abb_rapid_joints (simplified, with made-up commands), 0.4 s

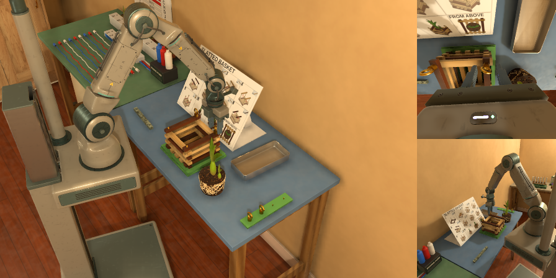R joints -17 30 -18 116 15 36 -31, 510 17 149, 1 0 -100, 33 -95 0, 42. Torso joints 571. Base. Camera 55 -1263 1298, 24 71 -66, 94 -33 -2
MoveAbsJ [-16.8,29.8,-18.1,116.2,15.5,35.8,-30.6], v10, fine, tool0;
g_MoveTo 42.4;
Set_torso [570.7];
Set_base [0.0,0.0,0.0];

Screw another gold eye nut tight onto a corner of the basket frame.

MoveAbsJ [-10.7,29.1,-10.6,116.0,9.6,35.4,-60.4], v80, fine, tool0;
g_MoveTo 2.4;
Set_torso [571.6];
Set_base [-0.1,0.0,0.0];
